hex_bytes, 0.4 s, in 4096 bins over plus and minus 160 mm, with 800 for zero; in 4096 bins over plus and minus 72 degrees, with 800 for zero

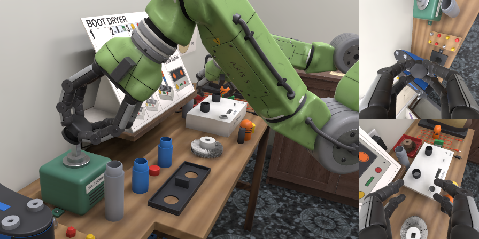R 137 328 1089, -3 76 64, 100 0 5, 61, tips 18 -39 147, 18 39 147, -18 39 147, -18 -39 147. L -129 208 472, -61 79 5, 77 61 -21, 14, tips 19 14 146, 18 -16 146, -18 -16 146, -18 15 146. Base. Camera 492, 3 38 93, 100 -7 0

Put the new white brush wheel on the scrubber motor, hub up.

4C16F95B48E17F36F0832800800800800800800800800800800800800800800800800800800FFF80080080080080080C800800800800800800800800800
